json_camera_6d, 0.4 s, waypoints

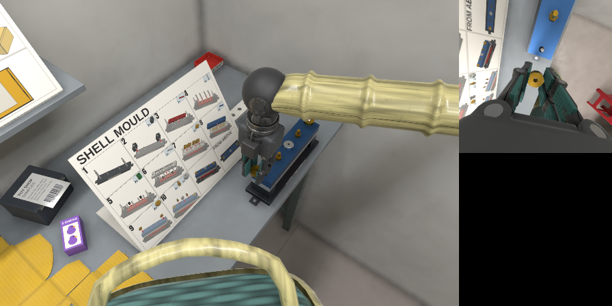R 63 37 766, -1 63 78, 80 47 -37, 25. Camera 778, 0 -63 -78
{"arm": {"position": [0.063, 0.037, 0.766], "rotation": [0.594, -0.622, 0.511, 0.805, 0.465, -0.369], "gripper": 0.025}}

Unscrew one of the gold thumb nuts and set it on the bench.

{"arm": {"position": [0.033, 0.081, 0.758], "rotation": [0.990, -0.107, 0.097, 0.144, 0.769, -0.623], "gripper": 0.018}}
